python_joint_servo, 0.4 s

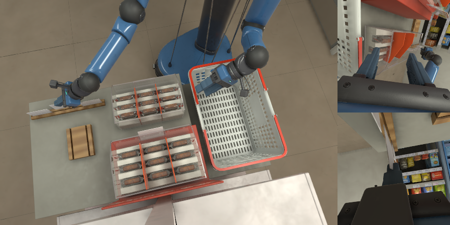R joints 1 43 46 -44 -58 -118, 786 -357 267, 51 -60 -62, 76 65 0, 0. L joints 12 -4 136 38 -92 -134, 483 161 368, 61 -50 -61, 38 -50 78, 56. Torso joints 601. Base. Camera 828 198 1210, -23 -13 -96, -48 88 0
right.servo_j([0.013, 0.753, 0.805, -0.773, -1.016, -2.055])
right.gripper.move(0.000)
left.servo_j([0.211, -0.071, 2.374, 0.665, -1.614, -2.337])
left.gripper.move(0.056)
torso.move(0.601)
base.move(0.000, 0.000, 0.000)

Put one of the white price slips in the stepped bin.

right.servo_j([-0.061, 0.590, 1.270, -0.717, -1.302, -2.184])
